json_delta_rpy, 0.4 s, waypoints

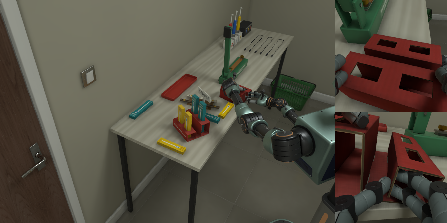R 764 -137 28, 90 38 -21, 42 -88 21, 0, tips 0 -8 145, 12 10 147, -12 4 147. L 803 -47 105, 58 -60 -54, -75 -66 -7, 115, tips 0 67 146, 12 -66 147, -12 -65 147. Base. Camera -489 971 1130, 73 -31 -61, -39 -92 0

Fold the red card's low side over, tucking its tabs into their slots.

{"right": {"position": {"x": 0.7, "y": 1.5, "z": -3.2}, "rotation": {"roll": -2.1, "pitch": -0.9, "yaw": 0.3}, "thumb": {"thumb_x": 0.0, "thumb_y": 23.2, "thumb_z": -13.3}, "index": {"index_x": 0.0, "index_y": -23.8, "index_z": -12.8}, "middle": {"middle_x": 0.0, "middle_y": -14.8, "middle_z": -7.7}}, "left": {"position": {"x": -1.1, "y": -0.5, "z": -13.0}, "rotation": {"roll": 1.2, "pitch": 0.4, "yaw": -0.1}, "grip": 0.90, "thumb": {"thumb_x": 0.0, "thumb_y": 0.2, "thumb_z": -0.9}, "index": {"index_x": 0.0, "index_y": 0.5, "index_z": -0.1}, "middle": {"middle_x": 0.0, "middle_y": 2.3, "middle_z": 0.6}}, "base": {"forward": 0.0, "left": -0.7, "turn_left": 0.0}}
